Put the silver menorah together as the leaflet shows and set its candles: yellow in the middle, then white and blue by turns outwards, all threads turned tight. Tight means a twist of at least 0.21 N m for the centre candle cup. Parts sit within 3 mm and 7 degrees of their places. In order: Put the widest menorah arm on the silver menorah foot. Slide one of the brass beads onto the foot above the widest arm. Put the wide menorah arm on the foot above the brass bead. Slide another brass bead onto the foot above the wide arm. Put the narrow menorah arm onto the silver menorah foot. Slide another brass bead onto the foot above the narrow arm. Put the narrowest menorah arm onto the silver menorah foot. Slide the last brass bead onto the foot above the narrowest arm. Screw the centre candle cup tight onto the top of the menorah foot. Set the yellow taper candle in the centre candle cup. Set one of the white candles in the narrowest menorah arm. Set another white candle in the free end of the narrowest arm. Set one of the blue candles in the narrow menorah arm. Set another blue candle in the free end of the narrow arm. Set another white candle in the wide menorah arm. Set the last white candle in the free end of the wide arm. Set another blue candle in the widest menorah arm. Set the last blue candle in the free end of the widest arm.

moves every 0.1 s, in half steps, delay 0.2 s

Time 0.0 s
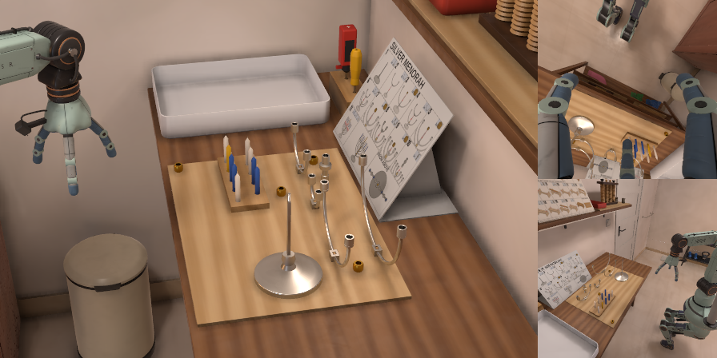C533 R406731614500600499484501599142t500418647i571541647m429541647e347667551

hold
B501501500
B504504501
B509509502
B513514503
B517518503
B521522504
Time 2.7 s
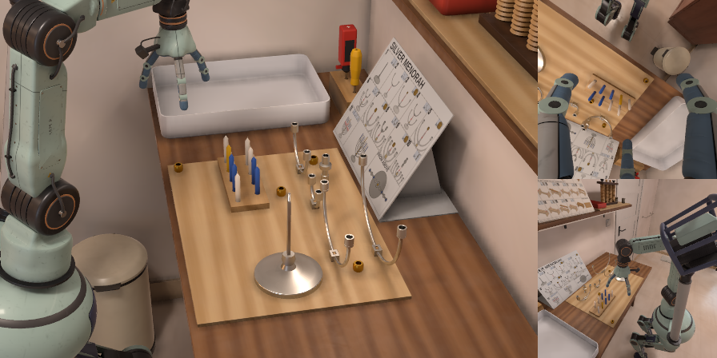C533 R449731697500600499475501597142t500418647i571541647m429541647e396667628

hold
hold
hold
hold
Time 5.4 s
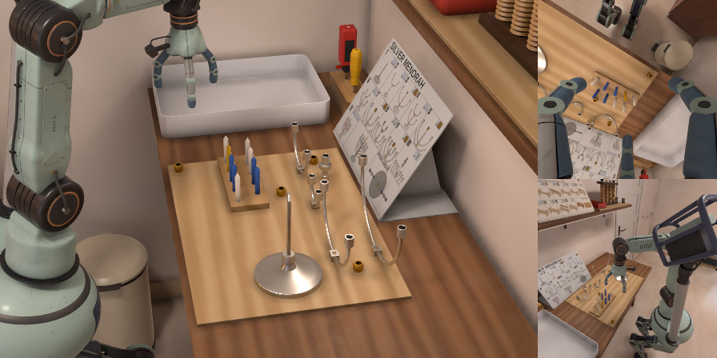C533 R456732696499600500484500599123t500430647i560535647m440535647e398667632

R591540446498538498500t500506500i489494500m511494500
R591542446498538498500t500507500i490494500m510494500
R591542446500538498500t500508500i490494500m510494500
R592542443500538498500t500509500i490494500m510494500
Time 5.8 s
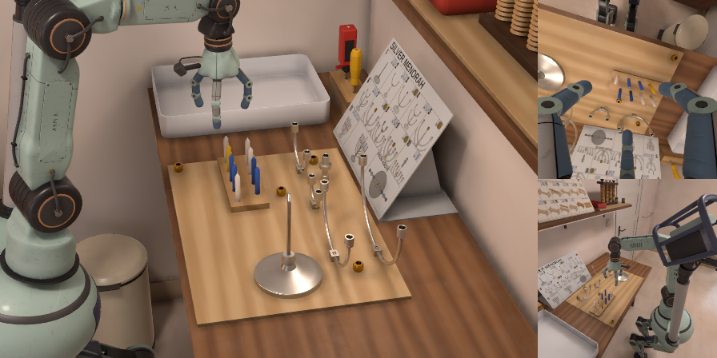C533 R475740684499600500511500599099t500438646i548528647m452528647e403668638

R593542445498538498500t500509500i490494500m510494500
R589544446498538498500t500509500i490494500m510494500
R591544446500538498500t500511500i496498500m504498500
R591544446500538498500t500512500i496498500m504498500
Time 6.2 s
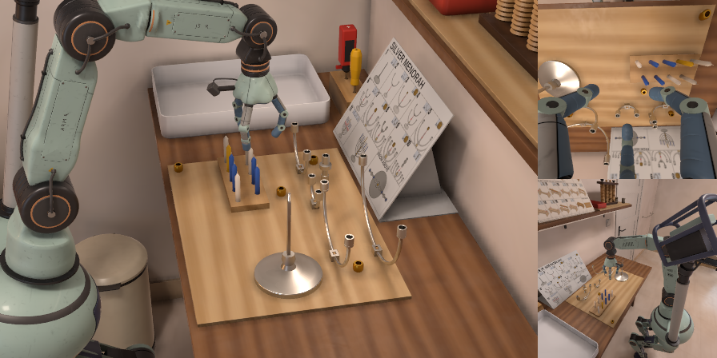C533 R494749672499600500538501592073t500449646i536521647m464521647e415672642

R591544446500538498500t500512500
R591544448498538498500t500506499i488493497m512493497
R589546446498538498500t500504500i499499500m501499500
R587548449500538498500t500509498i490494497m510494497
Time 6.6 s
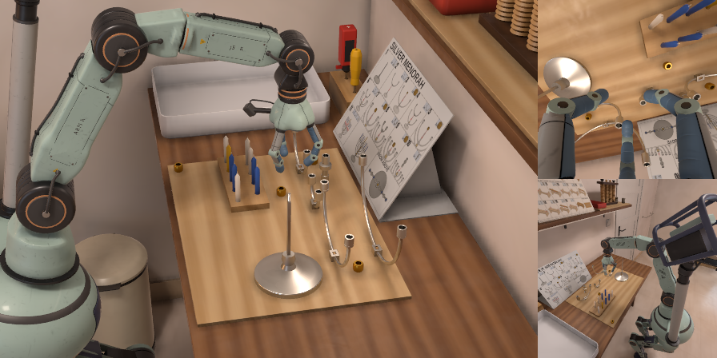C533 R514758660499600500562501578055t500463647i530517647m470517647e430679643

R589548448500540498500t500501500i504503501m496503501
R589550448500538498500t500498501
R588556444499538496500i499504500
R585558449500538498500i498501500
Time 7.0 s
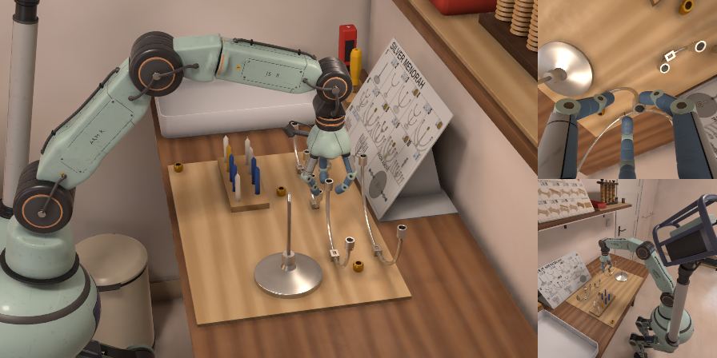C533 R532768649499600500582501557044t500471645i531513646m477513645e448692641

R578560455500536498500i499500500
R569566461500534498500
R546558474500526498500
R522544487500516498500
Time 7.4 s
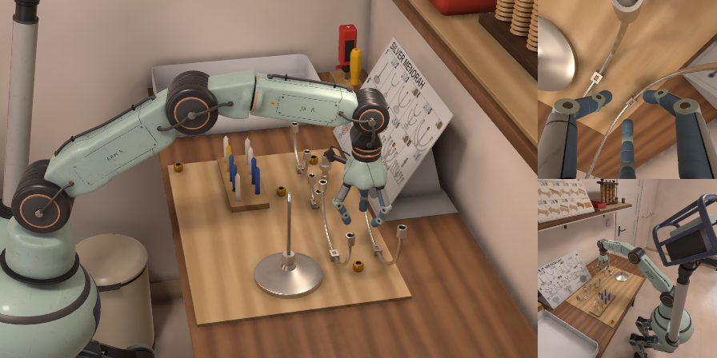C533 R551780638499600500595501532050t500467647i529517647m472517646e464712637

R507524496
hold
hold
hold
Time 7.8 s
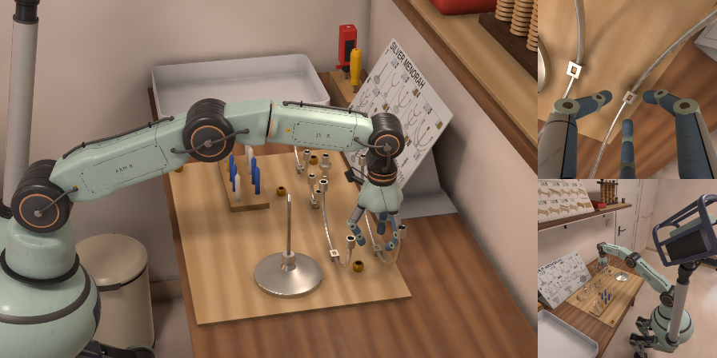C533 R557790634500600500598500519050t500467647i529517647m472517646e470723635

hold
hold
hold
hold
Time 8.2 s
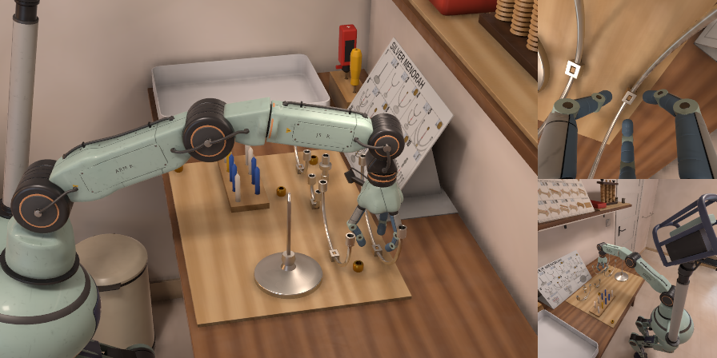C533 R557790634500600500598500519050t500467647i529517647m472517646e470723635

hold
hold
hold
R501504504
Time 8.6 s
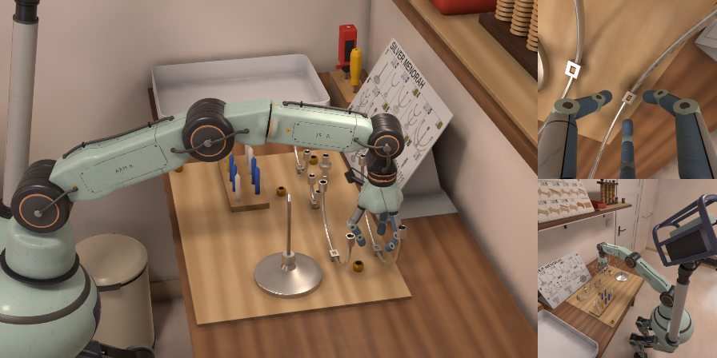C533 R557790634500600500598500519050t500467647i529517647m472517646e470723635

R503510505
R503518503
R500522502
R500522500
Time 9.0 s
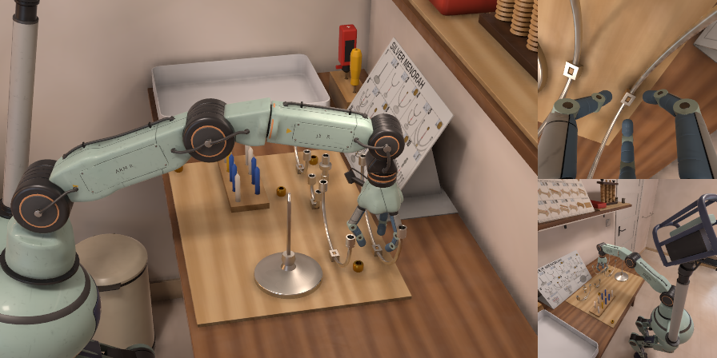C533 R557791634500600500598500519050t500467647i529517647m472517646e470723635

R500518500
R500512500
hold
hold
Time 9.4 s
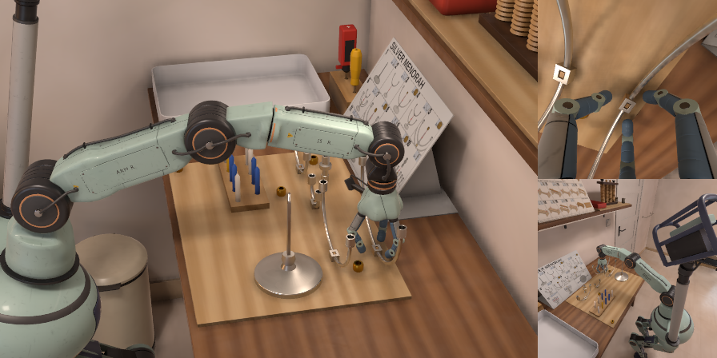C533 R557795634500600500598500519050t500467647i529517647m472517646e471724635

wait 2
Rt500506500i496497500m504497500
hold
Rt500506500i496497500
Rt500506500i496498500m504498500
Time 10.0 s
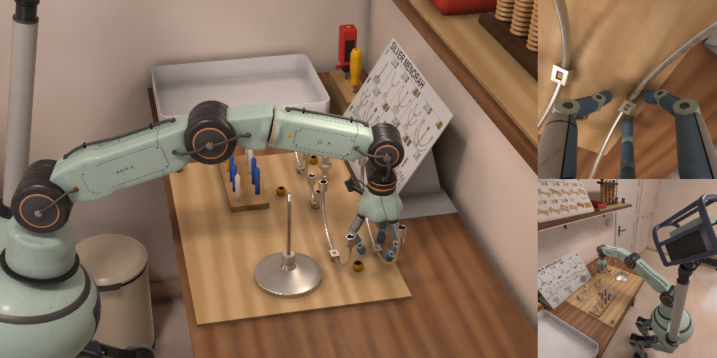C533 R557796634500600500598500519048t500468647i528516647m473516646e471724635

Rt500506500i496498500m504498500
Rt500506500i496498500m504498500
Rt500506500i496498500m504498500
Rt500506500i496498500m504498500
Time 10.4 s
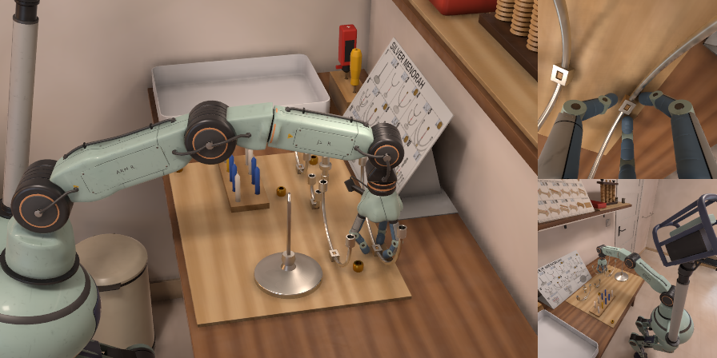C533 R557796634500600500598500519036t500476647i523513647m477513646e471724635

Rt500506500i496497500m504498500
Rt500506500i496497500m504497500
Rt500501500i495497500m504497500
Rt500505497i494496497m505497497
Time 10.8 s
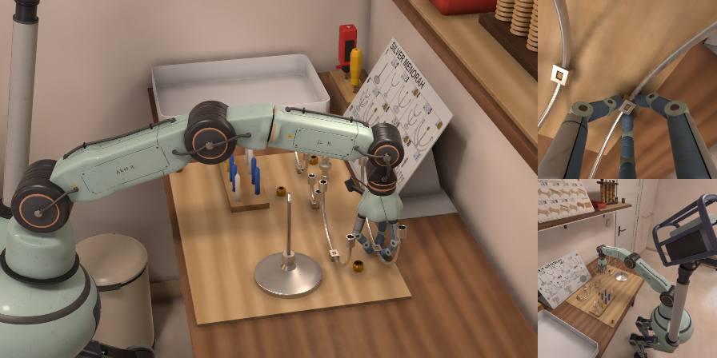C533 R557796634500600500598500519024t500483647i519511647m481511646e471724635

Rt500514493i484491491m515491491
Rt500521488i476486484m524486484
Rt500522487i474485482m525485483
Ri475485483
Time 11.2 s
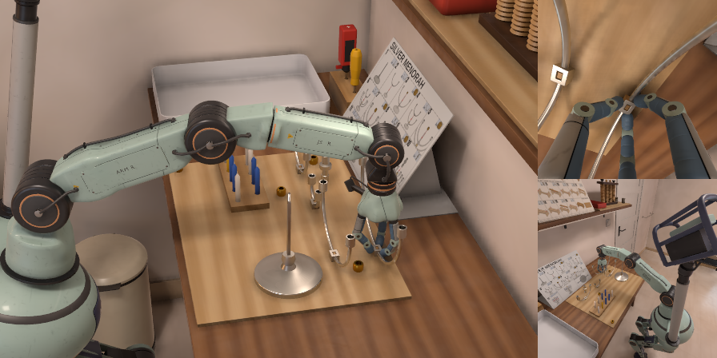C533 R557796635500600500598500519019t500486647i516510646m484510646e471724635

hold
Rt500520488
hold
R500488500
R500468500
R498448498
R493430497
R480420492
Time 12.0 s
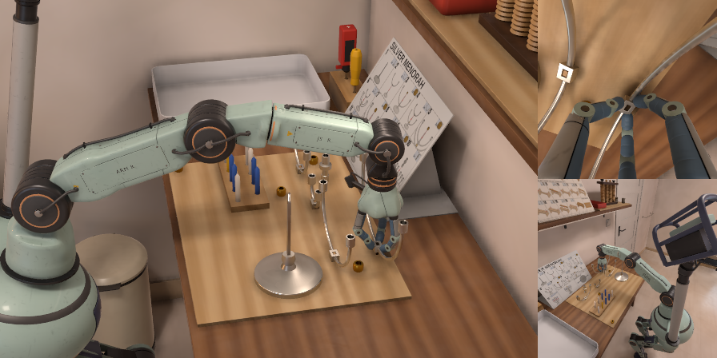C533 R557793634500600500598500519018t500486646i516509646m484509646e471724635

R462414486500502500500
R448412478
R439416474
R433422471
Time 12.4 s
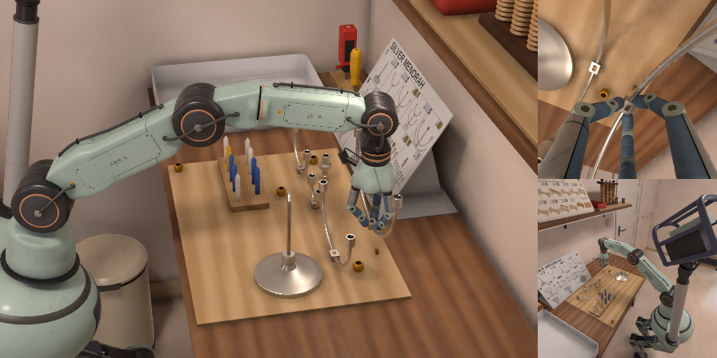C533 R552775632500600500598500518018t500487646i516509646m484509646e466714635

R427426473500502502500
R424428469
R422432468
R422436468498502500500
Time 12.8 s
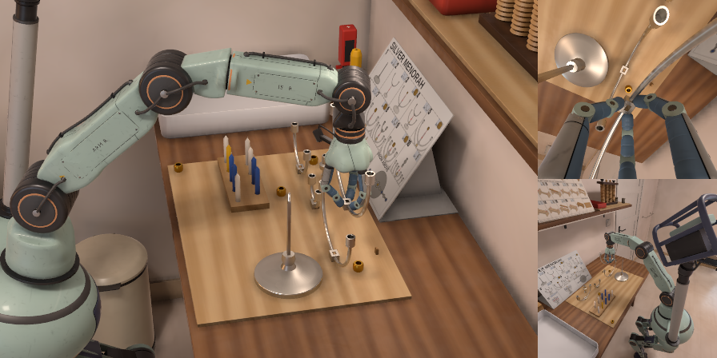C533 R537758626500600500599500517018t500487646i516509646m484509646e452695633

R422436468
R424440469
R429450472500502502500
R444468477
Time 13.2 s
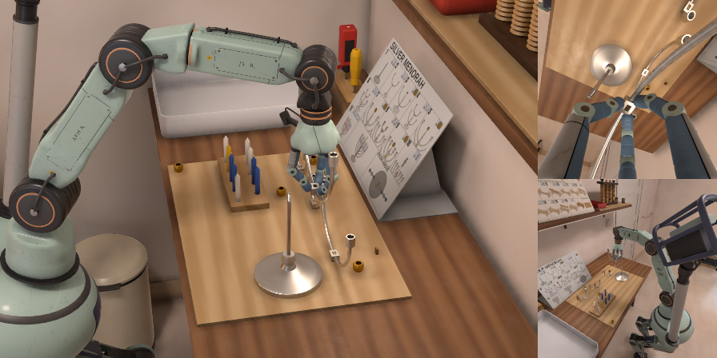C533 R520745619501600499599499516018t500487646i516509646m484509646e435681632

R466490485
R486502493
R496504499
R500500500
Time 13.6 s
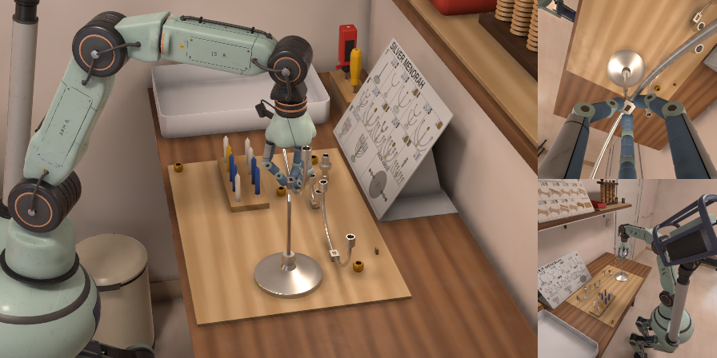C533 R509740615500600500599500515018t500487646i516509646m484509646e424675633

R500498500
hold
Rt500520489i475485483m525487484
hold
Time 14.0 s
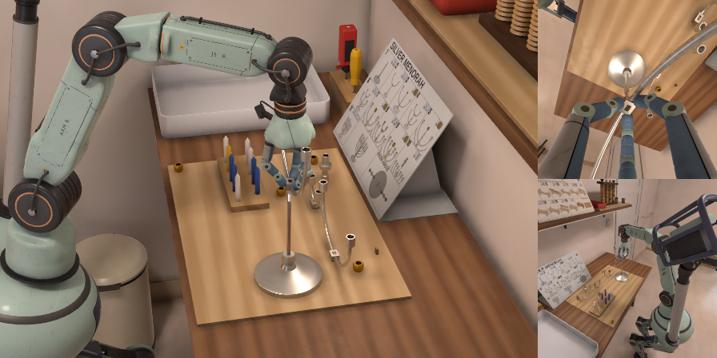C533 R509740615500600500599500515018t500487646i516509646m484509646e424675633

hold
R500500500
R500504498500500502500
R500508498
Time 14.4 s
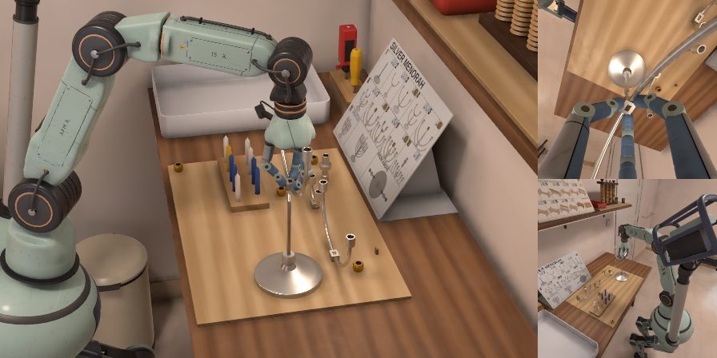C533 R509740615500600500599500515018t500487646i516509646m484510646e424675633

R502510498
R500510500
R500510500
R500510500
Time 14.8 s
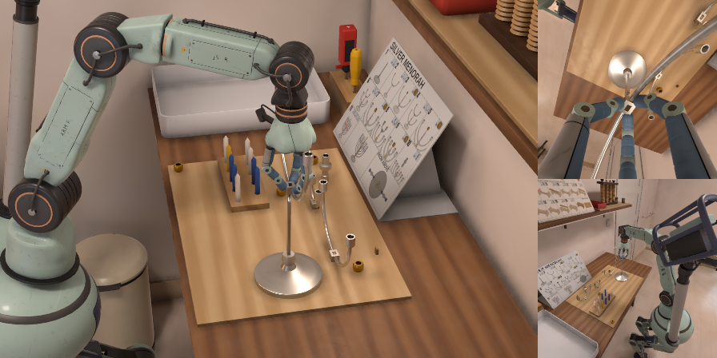C533 R509742615499600500599501515018t500487646i516509646m484510646e425676632

R500498500
hold
hold
hold
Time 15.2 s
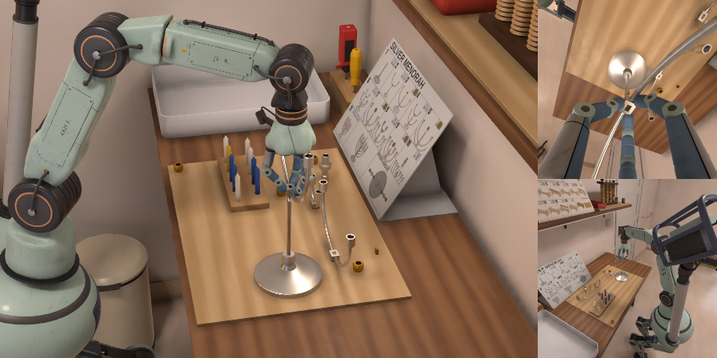C533 R509743615499600500599501515018t500487646i516509646m484510646e425676632

hold
hold
hold
R498496500
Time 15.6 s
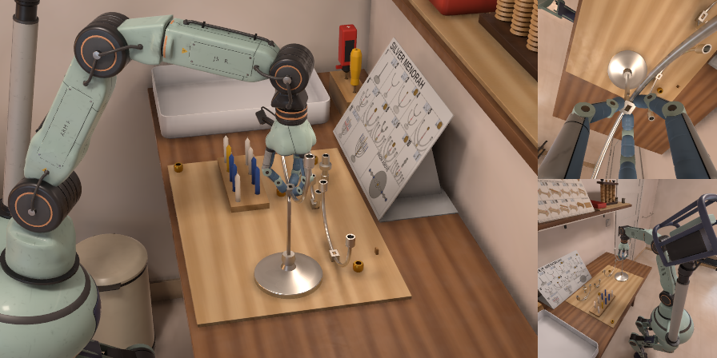C533 R509743615499600500599501515018t500487646i516509646m484510646e425676632

R498494500t500519489i474486482m524485484
R500494498500502500500
R500496498502504500500
R500502498
R500506500
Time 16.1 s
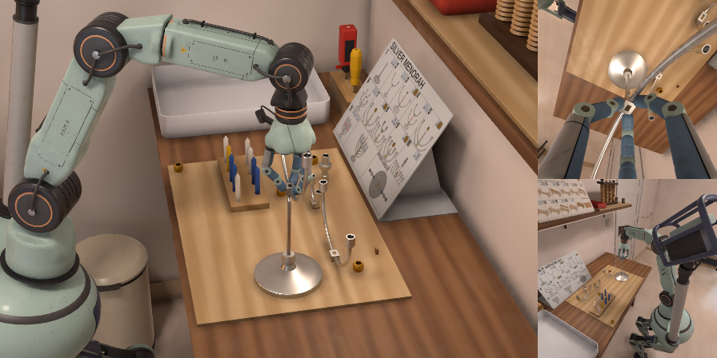C533 R509743615499600500599501515018t500487646i516510646m484510646e425676632

R500508500
R500510500
R500510500
R500510500
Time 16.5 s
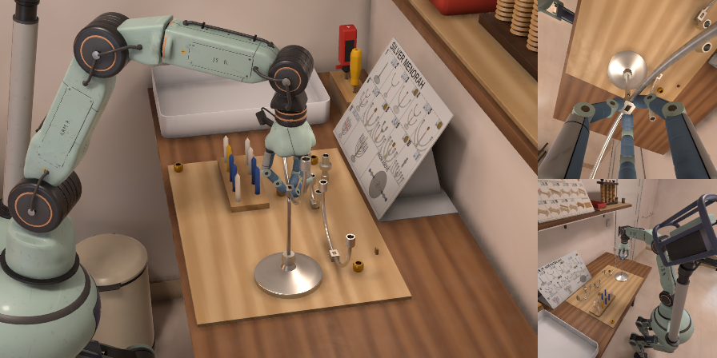C533 R509744615499600501599501514018t500487646i516510646m484509646e425676632

R500510500
R500510500
R500510500
R500510500
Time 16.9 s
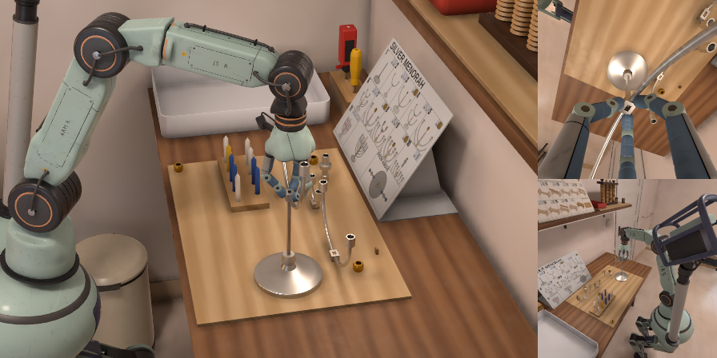C533 R509747615499600501599501514018t500487646i516510646m484509646e425676632

R500510500
R500498500
hold
Rm526487483
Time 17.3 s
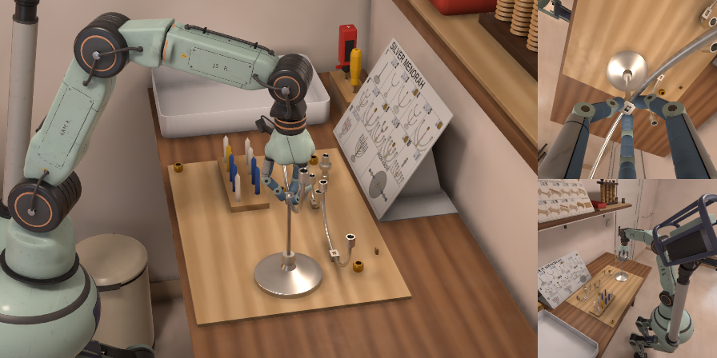C533 R509748615499600501599500514018t500487646i515510645m484509646e425676632

hold
hold
hold
R500496502
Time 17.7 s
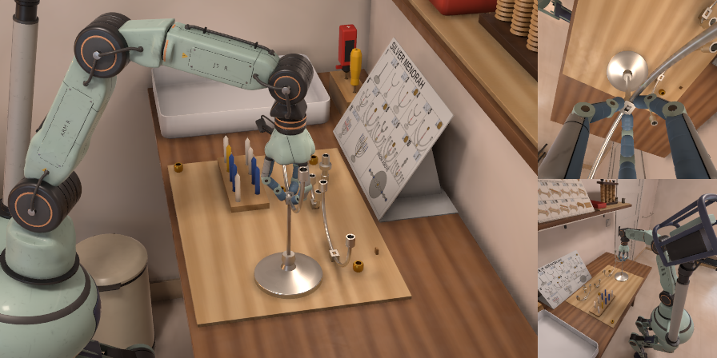C533 R509748615499600501599501514018t500487646i516510646m484509646e425676632

R500494502
R498494500500498500500
R498494502498492498500
R497500503498490498500
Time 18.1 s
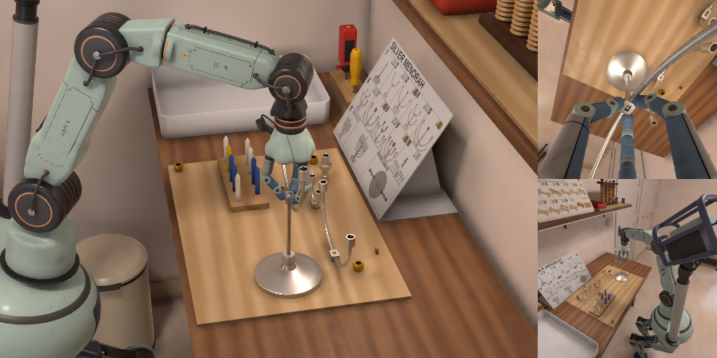C533 R509748615499600501599501514018t500487646i516509646m484509646e425676632

R498506502
R500508500
R500510500
R498510500500508500500
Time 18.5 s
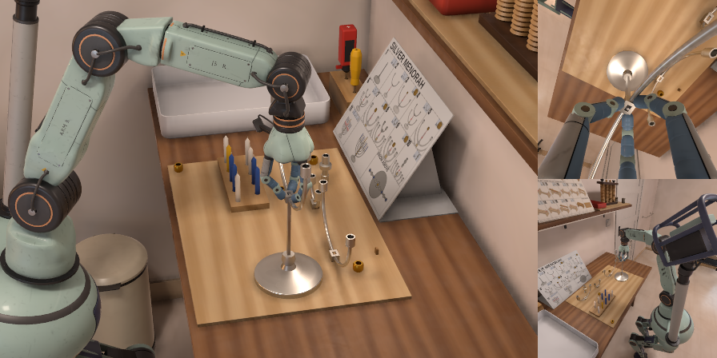C533 R509748615500600500598500519018t500487646i516510646m484510646e424675633

R498510500500516500500
R500510500500518500500
R500506500500514500500
R498502500
